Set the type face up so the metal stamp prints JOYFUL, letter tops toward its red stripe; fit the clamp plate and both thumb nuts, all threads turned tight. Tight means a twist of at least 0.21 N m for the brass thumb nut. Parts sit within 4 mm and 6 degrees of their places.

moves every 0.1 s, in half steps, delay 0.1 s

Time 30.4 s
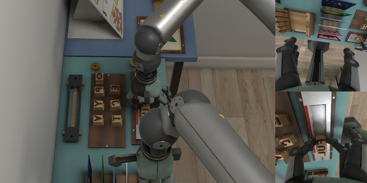C557 R518796432506600499600494502023t500478644i523577645m500519646r477578645e562692479 L517740350501600500491500600126t500576645i523426647m500426647r477426647e559648288

hold
Rt500499500m500501500
Rt500498500i500503499m500502500r500503499
Rt500496500m500504500
Rt500496500r500502499
Rt500496500
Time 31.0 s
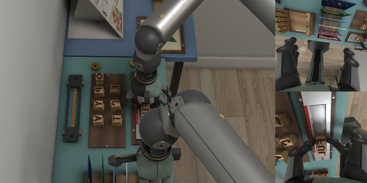C557 R518796432506600499600494502028t500476645i523579644m500522646r477582644e562692479 L517740350501600500491500600126t500576645i523426647m500426647r477426647e559648288

hold
R500482500
R498458500
R476450497t500501500i500511494r500509494
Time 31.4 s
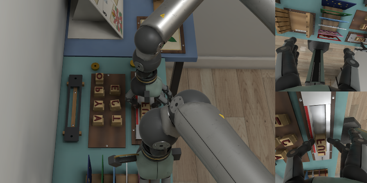C557 R518794432506600499600494502034t500473645i523580644m500524646r477582644e562692479 L517740350501600500491500600126t500576645i523426647m500426647r477426647e559648288

R441456499t500501500i500514492m500501500r500512493e468472467
R413472497502502500500i500514492r500513491
R403488497i500512492r500512491
R403498497i500509493r500505496
